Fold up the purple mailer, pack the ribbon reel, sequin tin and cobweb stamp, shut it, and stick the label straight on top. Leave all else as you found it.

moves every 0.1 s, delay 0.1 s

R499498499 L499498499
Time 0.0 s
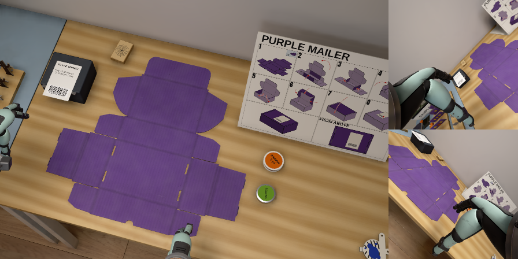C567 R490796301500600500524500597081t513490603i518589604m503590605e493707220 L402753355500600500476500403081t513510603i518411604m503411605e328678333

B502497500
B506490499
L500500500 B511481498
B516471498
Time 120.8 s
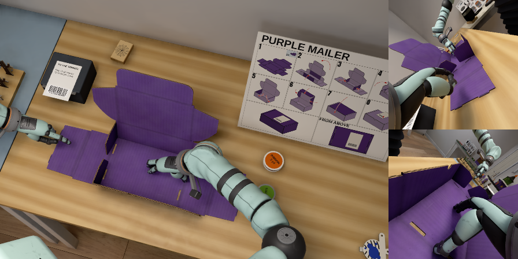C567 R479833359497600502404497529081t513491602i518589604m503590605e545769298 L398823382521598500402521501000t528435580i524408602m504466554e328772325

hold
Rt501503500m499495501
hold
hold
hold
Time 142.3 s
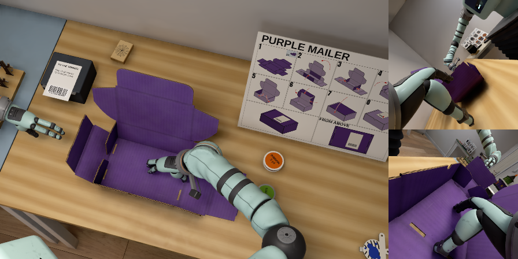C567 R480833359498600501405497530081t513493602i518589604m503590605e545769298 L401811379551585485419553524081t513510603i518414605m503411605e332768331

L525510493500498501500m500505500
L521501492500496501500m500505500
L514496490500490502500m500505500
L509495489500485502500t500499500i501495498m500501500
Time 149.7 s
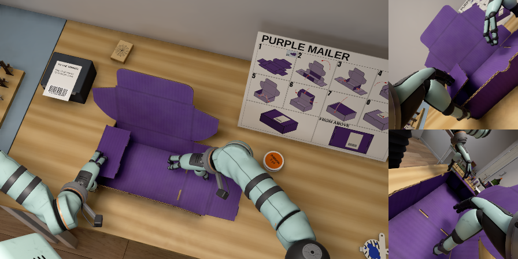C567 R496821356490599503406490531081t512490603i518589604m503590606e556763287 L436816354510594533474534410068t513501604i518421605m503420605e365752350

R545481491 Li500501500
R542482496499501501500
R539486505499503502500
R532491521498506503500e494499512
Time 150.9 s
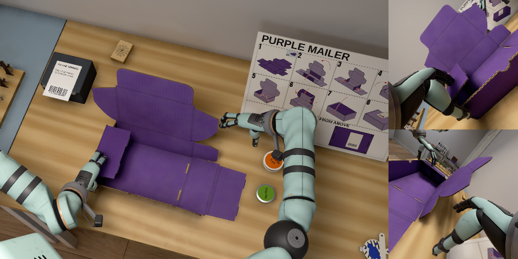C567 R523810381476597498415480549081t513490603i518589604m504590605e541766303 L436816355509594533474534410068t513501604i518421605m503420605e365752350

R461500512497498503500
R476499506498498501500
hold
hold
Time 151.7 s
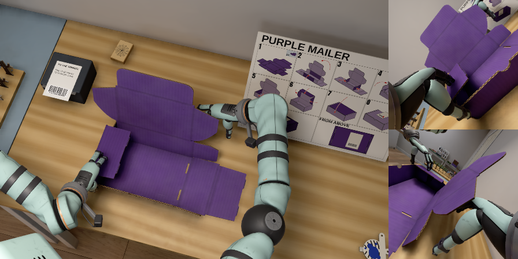C567 R510811385473596493414479547081t513490603i518589604m504590605e534766308 L436816354510594533474534410068t513501604i517421606m503420605e365752350

R498498498
hold
Li500500499
hold
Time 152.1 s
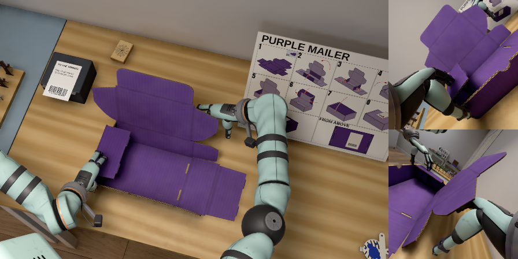C567 R510810385473596493414480547081t513490603i518589604m504590605e534766308 L436816354510594533474534410068t513501604i518420606m503420605e365752350

hold
Li500501500
R496498493498497498500
R491498483496491495500
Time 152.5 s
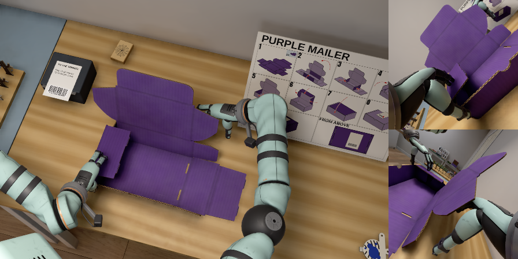C567 R509811384475596491413481546081t513490603i518589604m504590605e534766308 L436816355510594533474534410068t513501604i518420605m503420605e365752350

R488498478496490494500 L500500500
R490499480497493496500 L501500502
R493499484498495498500 L502500504i500501501
R494498487499496498500 L502500505i500500501
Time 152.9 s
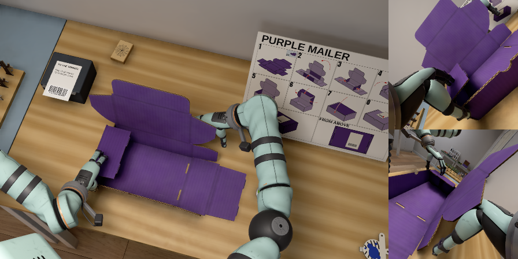C567 R506811376483597485407489536081t513490603i518589604m504590605e539767304 L437816356510594533474534410068t513501604i518421605m503420605e365752350

R494499490 L501500505
L500501505m500501500
L500500503
L500500501
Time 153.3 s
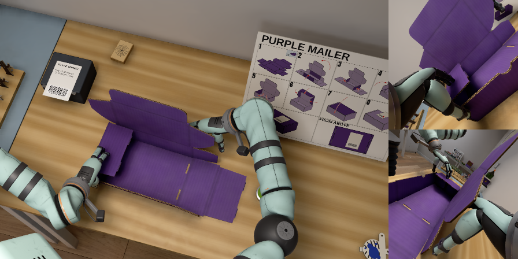C567 R504811373484597484406490534081t513490603i518589604m504590605e541767303 L437816358509594533474534410068t513501604i518421606m503420605e365752350

L500501500
L499503500
L499505500
L499506499i500499499
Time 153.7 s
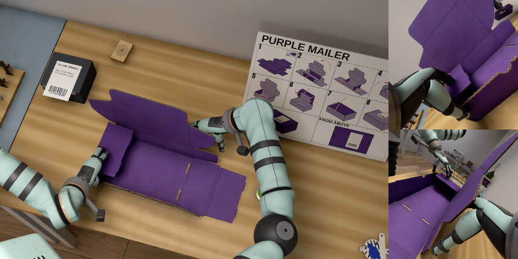C567 R504811373484597484406490534081t513490603i517589604m504590605e540767303 L437817358510594533474535410068t513501604i518421606m503420605e365752350

Ri501500500 L499507500m501501501
L499508500m501502502
L499509500
Li500501500
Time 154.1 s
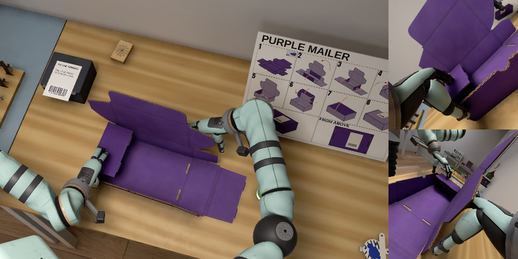C567 R504810373484597484406490534081t513490603i518589604m504590605e540767303 L437818358510593535474537411070t513501604i518419605m503418604e365754350

L499508501m501504503
hold
Lm501505503
Li500502501
Lm501506504
R500499502
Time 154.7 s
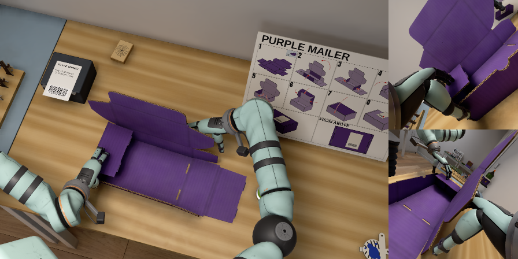C567 R504810373484597484406490534081t513490603i518589604m504590605e540767303 L437818358510593536474537411070t513501604i518420605m503418604e365754350

hold
Lm502506503
R500500501
Lm502507502
Ri499500500 Li500501500
hold
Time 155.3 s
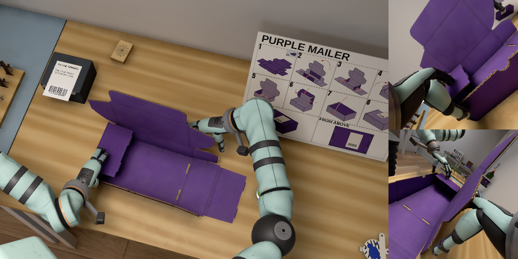C567 R504811373484597484406490534081t513490603i518589604m504590605e539767304 L437817358510593537474538411069t513501604i518421606m503419605e365754350

Lm501507502
hold
R500499501 L499505502495502501500t500495500i500505500m500507501
R501499501500501500500 L499497503495505501500m500505500e494484500
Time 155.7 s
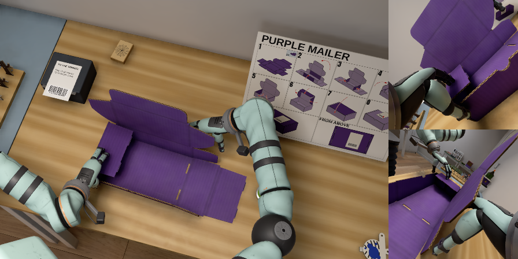C567 R504811373484597484406490534081t513490603i517589604m504590605e539767304 L437817358510593536474538411068t513501604i518421605m503419605e365754350

R502499500500503500500 L500494503496505500500t500495500m500505500
R502498498500503500500 L500494503t500501500i500503500m500505500
R501497497500502500500 L500496500t500486500i500508500
L500497499t501472497i499517499m500508499
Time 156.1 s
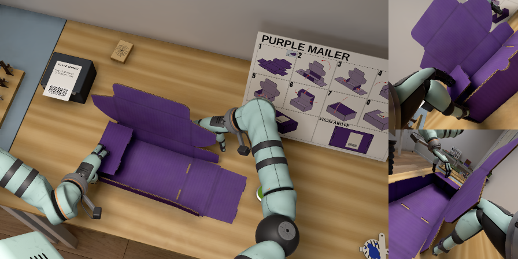C567 R505811374483597484408490537081t513490603i517589604m504590605e541768302 L437816360511594533469535412060t513498604i518426605m503425605e363750350

Lt502466495i499520498m500509499
Lt501481497i500512499m500504499
Ri501500500 Lt501489497i500512498m500510499
Lt500500501i500506499m500508500
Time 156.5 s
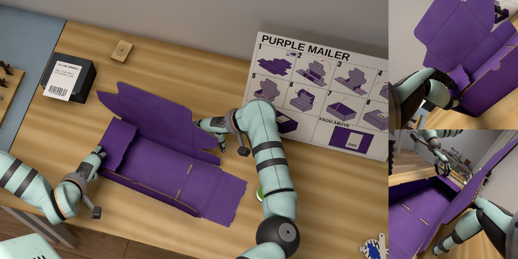C567 R505811374483597484408490538081t513490603i517589604m504590605e542768302 L437815360511594532469534411020t514470602i517442604m503434604e363749350

Lt499514503i500496501m500500501
Lt499517503i500487502m500491501
Lt500506501i501498501m500500501
Ri500501500 Lt500510500i501490500m500494500
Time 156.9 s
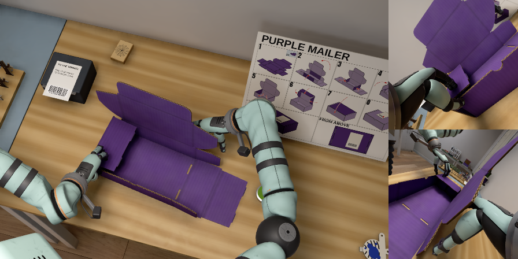C567 R505811374483597484408490538081t513490603i518589604m504590605e542768302 L437815360511594532469534411035t513482605i517437606m503433605e363749350

R499499498 Lt500508500m500495500
R499499497 Lt500499500i500504500m500503500
Lt500502500i500499500m500501500
Lt500506500i500495500m500496500
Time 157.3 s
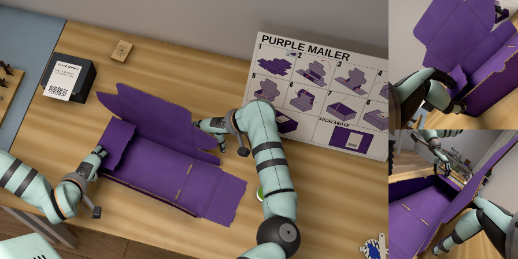C567 R505811373483597484408490538081t513490603i518589604m504590605e542768302 L437815360511594532469534411040t513486605i518434606m503433606e363749350

Lt500509500i500491500m500493500
Li500491500m500493500
Ri501501500 L500499499t500503500i500495499
hold
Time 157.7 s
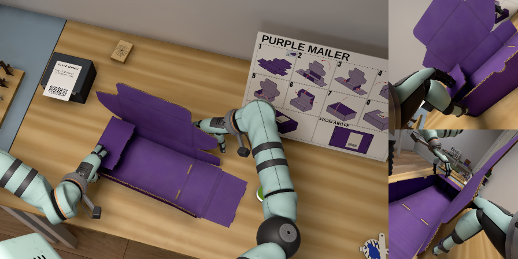C567 R505811373483597484408490538081t513490603i518589604m504590605e542768302 L437815360511594532469534411057t513494605i518425606m503426605e363749350

hold
Lm501500500
Li500502501m501501500
L499499498i500503501
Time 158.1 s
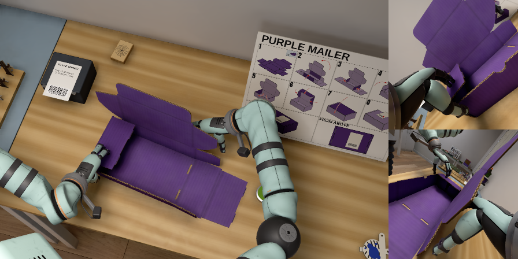C567 R505811373483597484408490538081t513490603i518589604m504590605e542768302 L437815360511594532469534411058t513495605i518424605m503425605e363749350

hold
L500499499i500503500m500502500
R499498498 L500499499i500504500
hold
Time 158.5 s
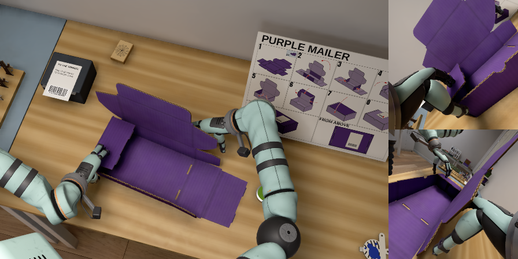C567 R505811373483597484408490538081t513490603i518589604m504590605e542768302 L437815359511594532469534411057t513495605i518425605m504426605e363749350

hold
Ri499500500 Li500503500
hold
Li500504500
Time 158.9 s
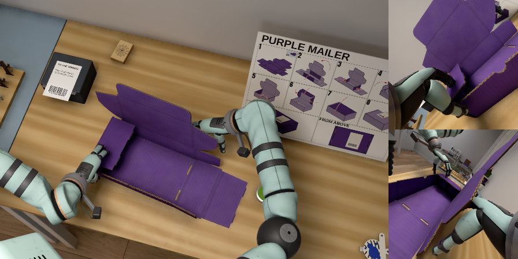C567 R505811373483597484408490538081t513490603i518590604m504590605e542768302 L437815359511594532469534411056t513495605i518426605m504427605e363749350

hold
hold
hold
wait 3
L499501498
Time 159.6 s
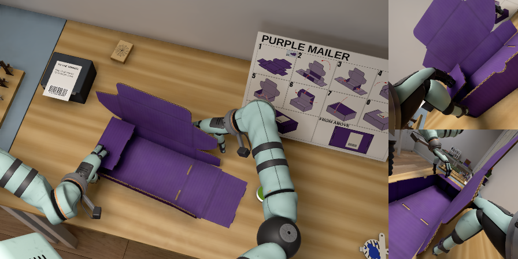C567 R505811373483597484408490538081t513490603i517589604m504590605e542768302 L437815359511594532469534411055t513495605i518427605m504427605e363749350

L499504498
L500506499
L500505499
L499503499i500499500
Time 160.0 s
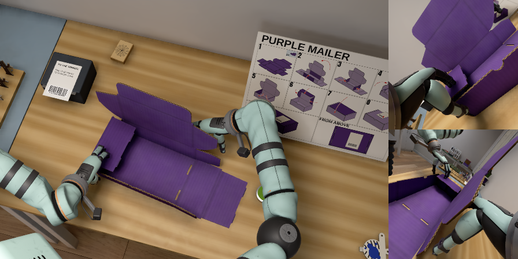C567 R505811373483597484408490538081t513490603i517589604m504590605e542768302 L437817359511594533469535411055t513495605i518429605m504426605e363750350

Ri501500500 Li500498500m500501501
Li500498500
L500502500i500498500m500502501
Li500499500
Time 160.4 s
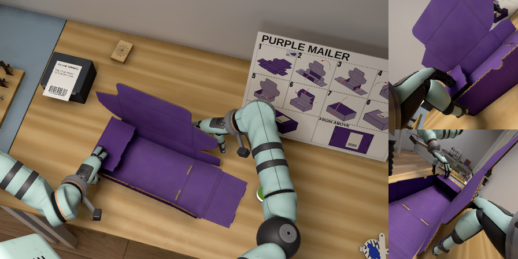C567 R505811373483597484408490538081t513490603i518589604m504590605e542768302 L437817359511594533469535412056t513495605i518427605m503425605e363751350

Lm500503501
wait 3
Ri501499500
Lm501503501
hold
hold
Lm501504502
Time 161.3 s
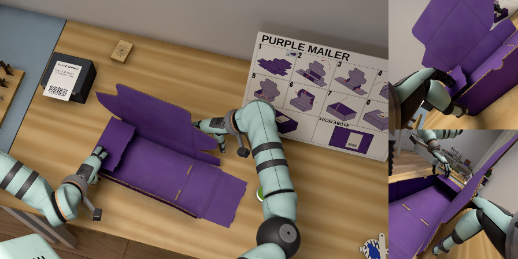C567 R505811373483597484408490538081t513490603i518589604m504590605e542768302 L437817359511594534469535412056t513495605i518427605m503426605e363751350

hold
hold
Ri499500500
Lm500504500
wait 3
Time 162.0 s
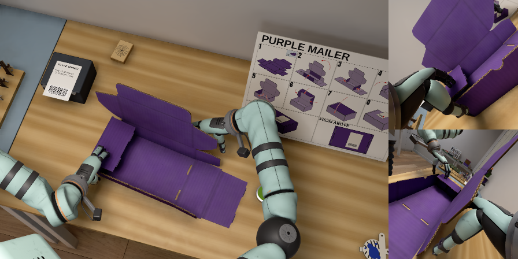C567 R505811373483597484408490538081t513490603i517589604m504590605e542768302 L437817359511593534469536412056t513495605i518427605m503426605e363751350

hold
hold
hold
hold
Lm501504501
hold
Lm501504500
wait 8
Re501493502 Lm500505501
Re503485503
